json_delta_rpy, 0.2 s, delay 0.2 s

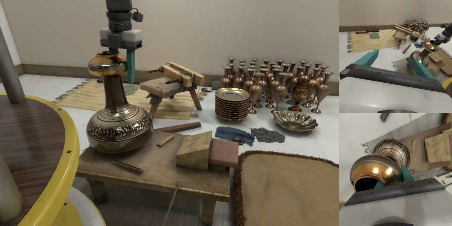R 413 -370 403, 2 4 -100, -53 -85 -5, 39. L 528 81 585, 48 -71 -52, -84 -54 -3, 110. Camera -264 -359 625, 86 -20 -47, -23 -97 -2

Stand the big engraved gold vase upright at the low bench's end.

{"right": {"position": {"x": -0.5, "y": -0.3, "z": -9.0}, "grip": 0.26}, "left": {"position": {"x": 0.0, "y": 0.1, "z": 0.0}}}
